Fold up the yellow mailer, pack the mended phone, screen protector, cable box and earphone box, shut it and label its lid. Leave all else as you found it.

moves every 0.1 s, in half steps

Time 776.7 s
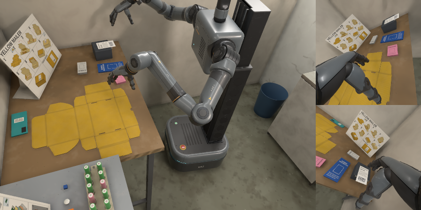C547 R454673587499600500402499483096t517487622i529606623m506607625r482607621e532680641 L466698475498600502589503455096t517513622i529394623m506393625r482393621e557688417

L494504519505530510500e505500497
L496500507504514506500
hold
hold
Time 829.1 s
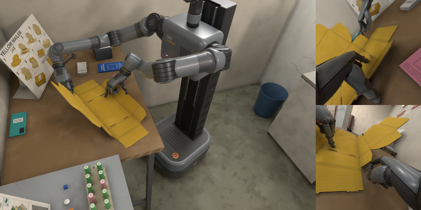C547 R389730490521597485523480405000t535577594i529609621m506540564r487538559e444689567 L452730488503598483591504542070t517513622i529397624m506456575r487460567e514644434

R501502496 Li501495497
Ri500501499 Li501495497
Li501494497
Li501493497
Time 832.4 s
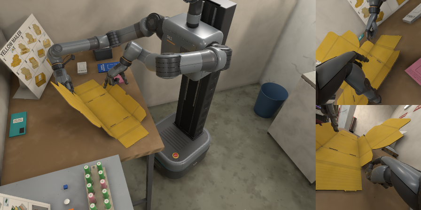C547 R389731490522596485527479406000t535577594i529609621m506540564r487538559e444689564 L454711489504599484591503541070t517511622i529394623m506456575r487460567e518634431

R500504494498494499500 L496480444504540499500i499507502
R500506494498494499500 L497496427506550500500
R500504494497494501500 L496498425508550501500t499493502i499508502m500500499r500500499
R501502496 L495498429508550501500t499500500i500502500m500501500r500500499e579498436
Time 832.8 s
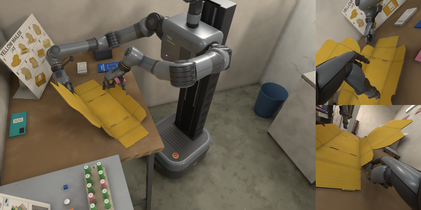C547 R389732488523596484531477408000t535577594i529609621m506540564r487538559e443689561 L453708475500599487600502509058t517503624i528402626m506456575r487460567e533633415

R501504498498496499500 L494498430506550500500t500495501i500504501m500500499e574492449
R500506500 L494498430506550500500t500491501i499508501m500500497r500500497e566488461
R501504498498498499500 L493498428508550501500t500485501i499513502m500500497e555482474
R503504497498498499500 L494504430508548503500t500489500m500500497r500500497e540474488
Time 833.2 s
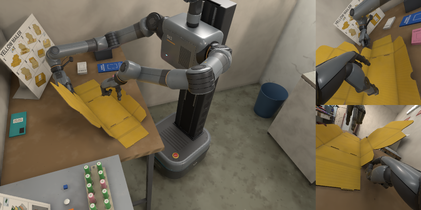C547 R389733488523596483533476409000t535577594i529609621m506540564r487538559e443689560 L451708460496600492596502471043t517494625i527411627m506456572r487460564e547630407

R503504497 L493510439508544503500t500511498i501491498m500500503r500500503e518470502
R501504498499500497500 L491530453506538502500i501488497e498488506
R501504498 L491554465503534503500e483524501
R503504499 L494570481502522501500e478542497
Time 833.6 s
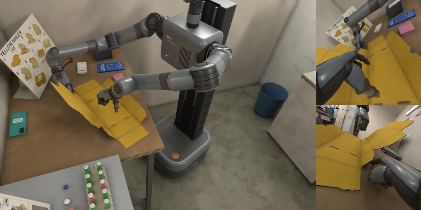C547 R389734487525595482533475409000t535577594i529609621m506540564r487538559e443689559 L449715449493600498583505444056t517503624i528404625m506456575r487460567e548629407

R503504497498500499500 L496568492i500499500e477538500
R503504497 L499556497500502500500e480526504
R503504499498498499500 L500540500e487520502
R512496508497498501500 L500524500
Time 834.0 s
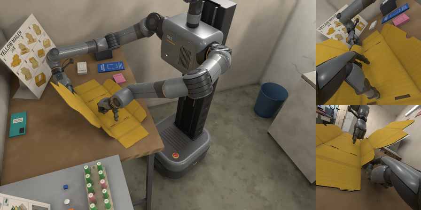C547 R390734487525595482533474409000t535577594i529609621m506540564r487538559e443689559 L449727448493600500580506441058t517504623i528403625m506456575r487460567e543636407

R525484521496496505500
R533476528492496510500
R538476526489494513500i500501499
R544478515487498513500
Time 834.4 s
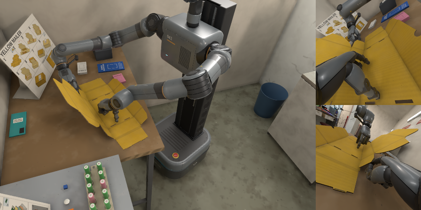C547 R396730491519595477538471412000t535577594i529609621m506540564r487538559e448693571 L449729448493600499581505441059t517505623i528403625m506456575r487460567e543636407

R549482504487502513500
R554486495487510513500 Lt500499501
R559490488487520513500t500500501 Lt500498501
R551492486492524510500
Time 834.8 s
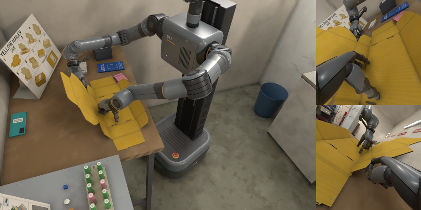C547 R407727490507594468534467412000t535577594i530610620m506540564r487538559e458697585 L449729448493600499581505441060t517506624i528403625m506456575r487460567e543636407

R536494487497520508500
R528496486500518506500i500500501 Lt500497500
R527498484502518507500 L499502497
R525498483503518505500t500500499 Lt501497500
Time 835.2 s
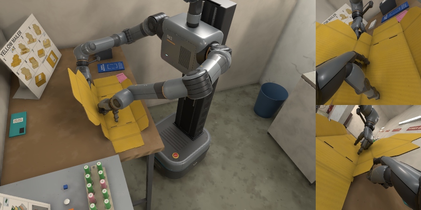C547 R414726487497594467522468408000t535577595i529610621m506540564r487538559e464699592 L449728448493600499580506441059t516505623i528403625m506456575r487460567e543636407

R521500482504518506500i500501499e509496516
R517502480504518506500e506496513
R518502479504518506500 L500504500500500500500
R520504473504524506500
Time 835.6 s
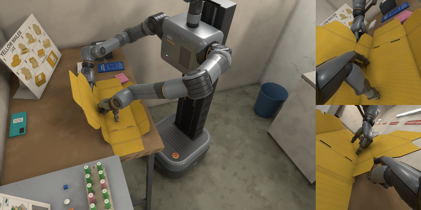C547 R417726484490595469512471405000t535577594i529609621m506540564r487538559e467699595 L449728448493600499580505441059t516505623i528403625m506456575r487460566e543636407

R524508468506530508500
R520508467508532509500
R513508467508530509500 Lt502497501
R508506477504522506500
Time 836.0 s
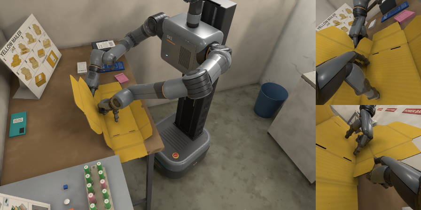C547 R421728478478595478490475404000t535577594i530610620m506540564r487538559e470705591 L449728448493600499580505441058t517504623i528403625m506456575r487460567e543636407

R503504491
L499502502
Rt499501500
R497500501
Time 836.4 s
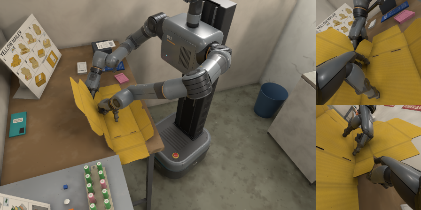C547 R421728476476595479486475404000t535577594i530610620m506540564r487538559e471707589 L449729448493600499580505441058t517504624i528403625m506456575r487460567e543636407

R496498511499490497500 Lt500498501
R494494525497476495500
R490492530496472494500t501500500
R485494526494476494500i500499500 Lt500499500
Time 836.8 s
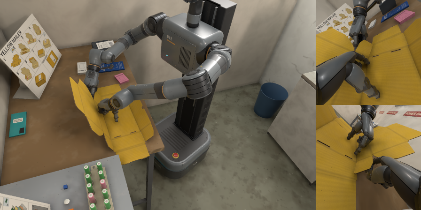C547 R420727481482595474499474404000t535578594i530611620m506540564r487538559e468700594 L449729448493600499581505441057t517504624i528403625m506456575r487460567e543636407

R485496520496478494500
R485496518497478495500
R483494524497484495500 Lt500499500
R478494533497490497500
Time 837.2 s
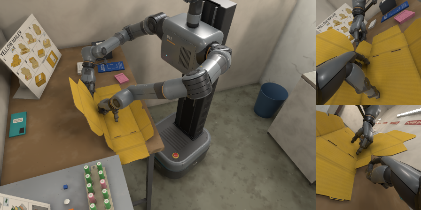C547 R417726485490595470512471405000t535578594i529610620m506540564r487538559e465695597 L449729448493600499581505441058t517504624i528403625m506456575r487460567e543636407

R475498536
R472500533 Lt499500500
R469502523 Lt499500499
R468506519
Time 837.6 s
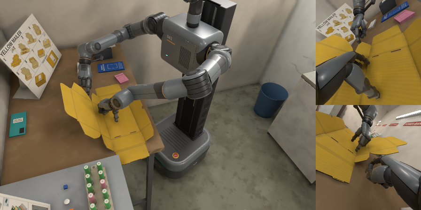C547 R412726492490594468514470406000t535578594i529610620m506540564r487538559e465694598 L449729448493600499581505441058t517504624i528403625m506456575r487460567e543636407

R464504538502494501500
R459500566502488501500 L501500498
R471490585501484503500 L500500500
R493476589501484503500
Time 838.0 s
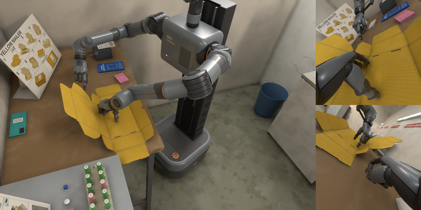C547 R404726502492595469520471406000t535578594i529610620m506540564r487538559e466692600 L449729448493600499581505441058t517504623i528403625m506456575r487460567e543636407

R516468584501484503500 Lt500499501
R534464575502482501500
R550468564502482501500
R565474552502482501500
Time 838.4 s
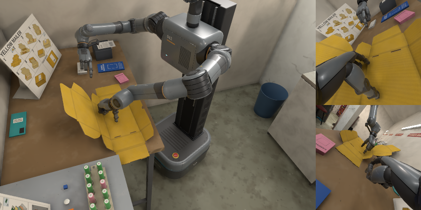C547 R410718521494594468534471410000t535578594i529610620m506540564r487538559e473689608 L449729448493600499580505441058t516504624i528403625m506456575r487460567e543636407

R576478536504482501500
R583482524504482501500 L501500498
R583492492502482501500 Lt501500500
R577504459502482501500e511498506
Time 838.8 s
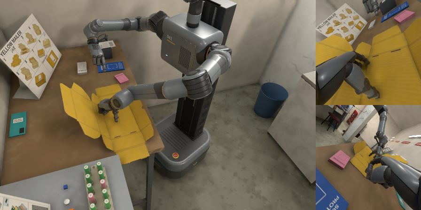C547 R427715526496595468546473415000t535578594i529610620m506540564r487538559e483689614 L449729448493600499580505441058t516504624i528403625m506456575r487460567e543636407

R574512438502482501500e494496500
R571516435502482501500
R572520438501484503500
R574524445501484503500
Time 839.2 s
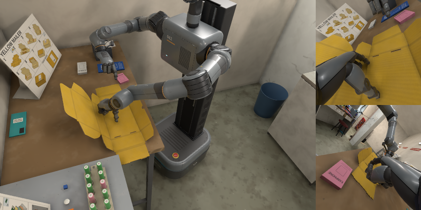C547 R441718514499595470556475421000t535578594i529610620m506540564r487538559e481688613 L449729448493600499581505441058t517504624i528403625m506456575r487460567e543636407

R567536453499484502500
R554550459499484502500 Lt499501500
R519532458499488502500 L499500502
R477498456
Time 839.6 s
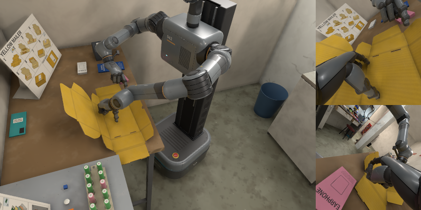C547 R453727502501595470566477428000t535578594i529610620m506540564r487538559e477690609 L449729448493600499581505441059t517505624i528403625m506456575r487460567e543636407

R458480461
R462478468500500500500
R471482473501508503500 Lt500499500
R475484479506520502500
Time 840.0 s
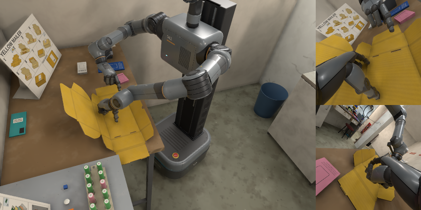C547 R445723495500596471565478427000t535578594i529610620m506540564r487538559e468691603 L449729448493600499581505441059t516505624i528403625m506456575r487460567e543636407

R479488480506528502500
R479492480506530502500
R481500481506530502500e490486499
R481506481506528500500
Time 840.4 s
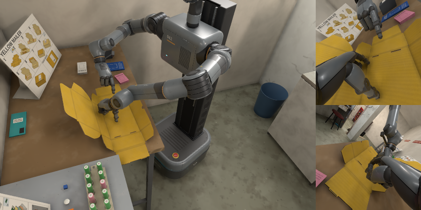C547 R440721491493597477547483414000t535578594i529610620m506540564r487538559e465689602 L449729448493600499580505441058t517504624i528403625m506456575r487460567e543636407

R485512482506526500500
R489516483504524499500
R494518487504520499500
R494516492503518499500
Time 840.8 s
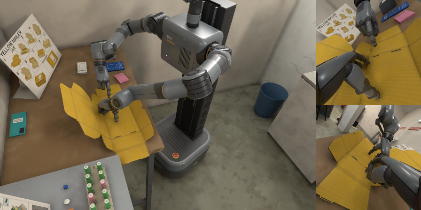C547 R437724487491598483531486406000t535578594i529610620m506540564r487538559e464689601 L449729448493600499581505441058t517504624i528403625m506456575r487460567e543636407

R497510495502512501500
hold
R500500500
hold
hold
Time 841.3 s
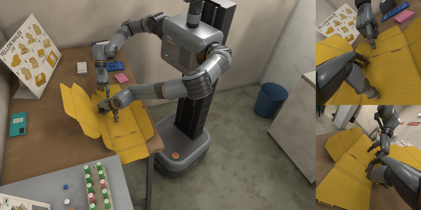C547 R437726487489598484526487404000t535578594i529610620m506540564r487538559e464690600 L449729448493600499580505441058t517504624i528403625m506456575r487460567e543636407

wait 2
L503500499
hold
L502498501
hold
L500500500
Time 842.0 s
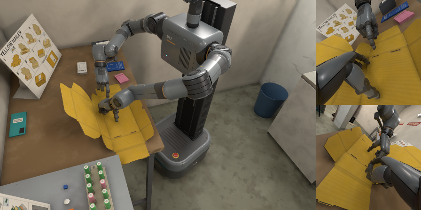C547 R437726487489598484526487404000t535578594i529610620m506540564r487538559e464690600 L449728448493600499580505441058t516504624i528403625m506456575r487460567e543636407

R503496503501500498500
R511484510505502491500
R520474517511502487500
R528472524514502484500
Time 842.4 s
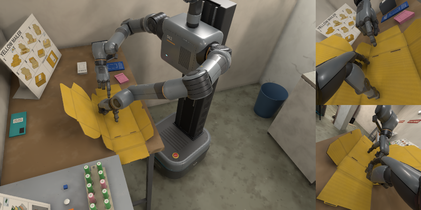C547 R439723488494599486524488404000t535578594i529610620m506540564r487538559e463688601 L449728448493600499580505441058t516504624i528403625m506456575r487460567e543636407

R531476527514502484500
R532486530515502482500
R534494531515502482500
R534500531513502481500
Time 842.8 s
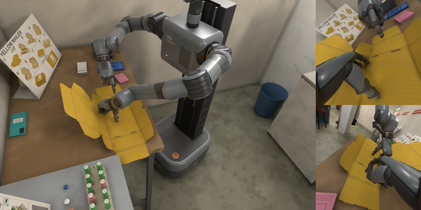C547 R446719495506600497522496403000t535578594i529610620m506540564r487538559e464684604 L449728448493600499580505441058t516504624i528403625m506456575r487460567e543636407

R522502535512500483500
R485502550511500487500
R453502564509500492500
R440502570508498494500
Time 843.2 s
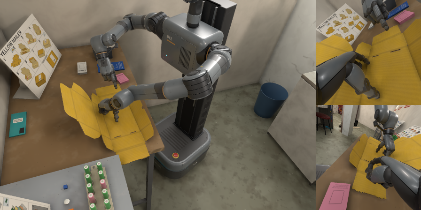C547 R447720505517598505521501402000t535578594i530610620m506540564r487538559e467682608 L449728448493600499580505441058t516504624i528403625m506456575r487460567e543636407

R438500572508498494500
R438500572506500496500
R440500560503500497500
R447496518503498499500
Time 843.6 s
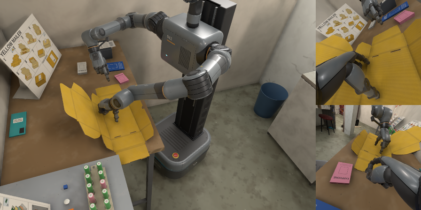C547 R433720522521597509522504402000t535578594i529610620m506540564r487538559e469681610 L449728448493600499580505441058t516504624i528403625m506456575r487460567e543636407

R455490478504498499500
R462488456 L501500496
R471488450504500501500
R484488448503500503500
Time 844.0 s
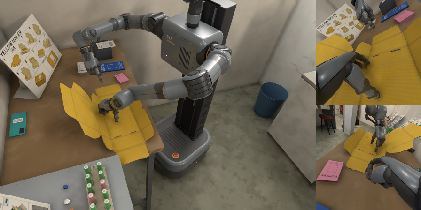C547 R424717514521597512523507403000t535578594i529610620m506540564r487538559e459679602 L449728448493600499580505441058t516504624i528403625m506456575r487460567e544636407

R497490446503500503500
R509492448504500501500 L499500502
R519494451504498501500
R529498457
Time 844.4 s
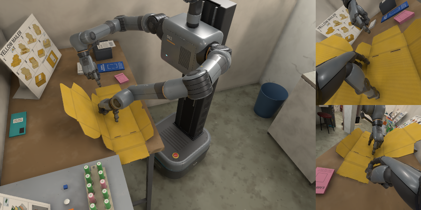C547 R425716503520597515523511403000t535578594i529610620m506540564r487538559e453679594 L449728448493600499580505441058t516504624i528403625m506456575r487460567e544636407

R537498466502500501500
R541500478
R541502484502500501500
R536504493
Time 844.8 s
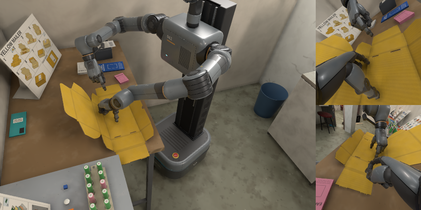C547 R433716498520597517523512404000t535578594i529610620m506540564r487538559e452680592 L449728448493600499580505441058t516504624i528403625m506456575r487460567e544636407

R532502498502500501500
R527502503
R514502503
R489500501
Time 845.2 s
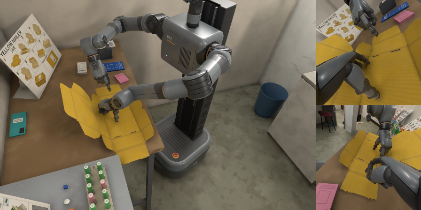C547 R439716498519596518523513404000t535578594i529610620m506540564r487538559e453680594 L449728448493600499580505441058t516504624i528403625m506456575r487460567e544636407

R467496497498500499500
R457496502496500499500
R456496512
R459496522498500499500
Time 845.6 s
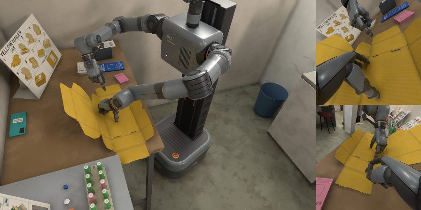C547 R431716499520597516523512403000t535578594i529610620m506540564r487538559e452680592 L449729448493600499580505441058t516504624i528403625m506456575r487460567e544636407

R463498530497500501500
R468502538
R469502547497500501500
R463500559492498504500
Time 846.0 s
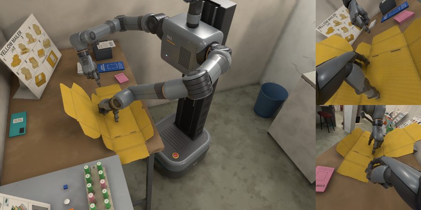C547 R423716506519597514523510403000t535578594i529610620m506540564r487538559e454679596 L449728448493600499580505441058t516504624i528403625m506456575r487460567e544636407

R452498560489496507500
R439500543487494508500
R432504515486494510500
R429508478486494510500
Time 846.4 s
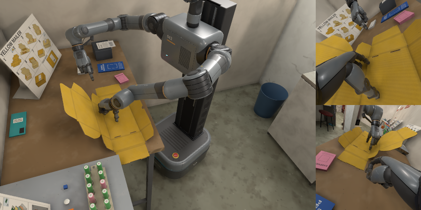C547 R410716515513599505527501404000t535578594i529610620m506540564r487538559e456680598 L449728448493600499580505441058t516504624i528403625m506456575r487460567e544636407

R442510459487494508500
R470506471 L501500498
R492502491
L501498503
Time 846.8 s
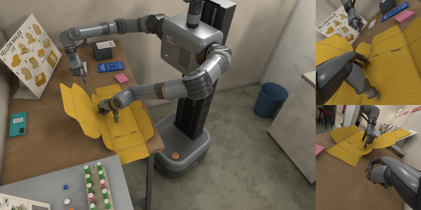C547 R402717509510600499530497405000t535578594i529610620m506540564r487538559e452682591 L449729448493600499581505441058t517504624i528403625m506456575r487460567e544636407

hold
Rt500499501
R500500500t499490511i500499501m500500501
Rt496468525i500498502m500501504r500501502
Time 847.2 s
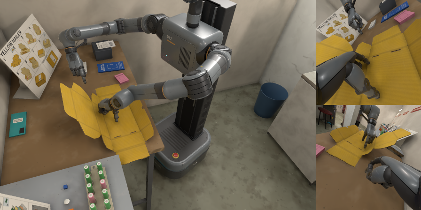C547 R402717510509600499529497404000t535575597i529610620m506540564r487538559e452682592 L449728448493600499580505441058t517504624i528403625m506456575r487460567e544636407

Rt489432529i499496503m500502507r500501504
Rt486428518m500501506r500501505
Rt486444503m500503507r500501505
Rt491469495r500502504
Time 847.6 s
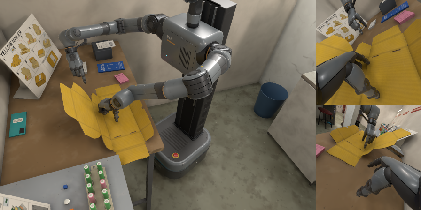C547 R402717510509600499529497404056t522501626i529606623m506542572r487539565e452682592 L449728448493600499580505441058t517504624i528403625m506456575r487460567e544636407

hold
hold
hold
hold
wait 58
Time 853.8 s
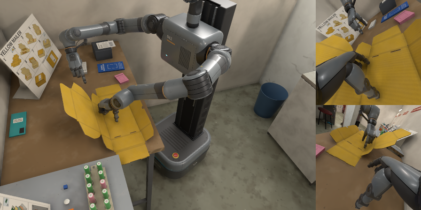C547 R402717510509600499529497404071t517487622i529606623m506544575r487540567e452682592 L449728448493600499580505441058t517504624i528403625m506456575r487460567e544636407

L503496499500502500500
L513472494498512499500
L525450487498524499500
L538456469498530499500
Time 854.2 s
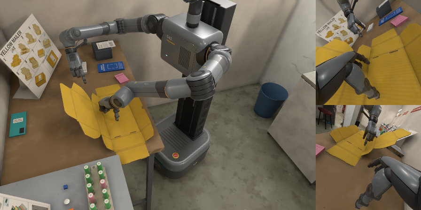C547 R402717510509600499529497404071t517487622i529606623m506544575r487540567e452682592 L451723447493600499575505434058t517504624i528403625m506456575r487460567e548636404

L550478447498532499500
L553490436499532497500e555530476
L548494438501530498500e546520484
R500500500 L529494463501518498500e524514491
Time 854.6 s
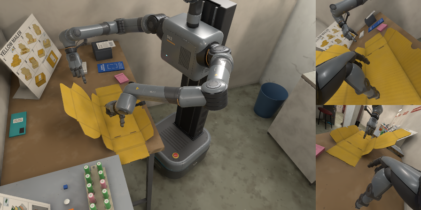C547 R402717509509600499529497404071t517487622i529606623m506544575r487540567e452682592 L462719435492600500558504419058t517504624i528403625m506456575r487460567e560642399

R499500502 L510498489e505508497
R499500502 L501500498498502499500e496500501
hold
L500500500
